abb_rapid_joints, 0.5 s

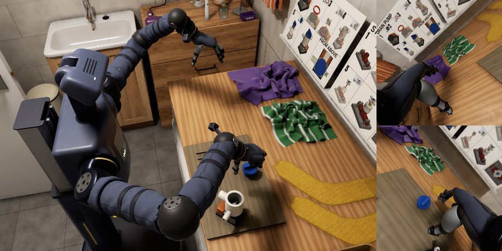R joints 123 41 -121 111 80 -49 56, 551 -126 133, 0 -1 -100, 94 35 0, 80, tips 15 -1 125, 24 94 126, 6 94 125, -10 40 66, -21 39 59. L joints 96 63 -56 112 80 -101 44, 490 300 289, 0 0 -100, -100 0 0, 96, tips 15 12 123, 21 -106 124, 4 -106 125, -13 -107 122, -28 -104 102. Torso joints 630. Camera 307 -770 1050, 5 69 -72, 99 -14 -6
T_ROB_R: MoveAbsJ [123.4,40.8,-121.5,111.1,79.6,-49.0,55.5], vmax, fine, tool0;
T_ROB_R: g_MoveTo 79.9;
T_ROB_R: Set_thumb [14.7,-0.8,124.5];
T_ROB_R: Set_index [23.7,94.2,125.6];
T_ROB_R: Set_middle [6.2,94.0,125.1];
T_ROB_R: Set_ring [-9.8,40.0,65.9];
T_ROB_R: Set_little [-21.0,39.5,59.1];
T_ROB_L: MoveAbsJ [96.4,63.1,-55.6,112.0,79.9,-100.9,43.8], vmax, fine, tool0;
T_ROB_L: g_MoveTo 96.0;
T_ROB_L: Set_thumb [15.0,12.0,123.1];
T_ROB_L: Set_index [21.1,-105.7,124.2];
T_ROB_L: Set_middle [4.0,-106.2,125.3];
T_ROB_L: Set_ring [-12.6,-106.9,121.5];
T_ROB_L: Set_little [-28.2,-104.4,102.2];
Set_torso [629.7];

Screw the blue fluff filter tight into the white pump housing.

T_ROB_R: MoveAbsJ [109.9,38.4,-109.8,95.2,106.2,-44.5,-2.2], vmax, fine, tool0;
T_ROB_R: g_MoveTo 80.3;
T_ROB_R: Set_thumb [14.7,-0.7,124.5];
T_ROB_R: Set_index [23.6,94.9,125.5];
T_ROB_R: Set_middle [6.2,94.8,125.8];
T_ROB_R: Set_ring [-9.8,39.9,65.5];
T_ROB_R: Set_little [-21.5,39.5,58.4];
